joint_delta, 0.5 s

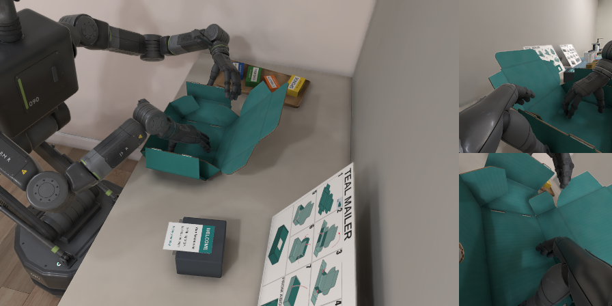R joints 73 7 -66 88 53 -70 13, 507 129 815, 2 2 -100, 52 85 3, 96, tips 15 -12 122, 21 106 124, 4 106 126, -13 107 122, -28 104 102. L joints 27 55 6 95 107 -67 -13, 507 331 912, 8 -67 -74, -86 33 -39, 96, tips 14 14 122, 21 -106 124, 4 -107 126, -12 -107 122, -28 -104 102. Torso joints 189. Base. Camera 978 -587 1674, -29 64 -71, 89 45 4

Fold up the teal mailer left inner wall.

R501494495486505492496500t500504501i500500500m499501501l499500499 L511518430679272645723500t504496501i500500500m500500500r500500501l500500500 B500500500
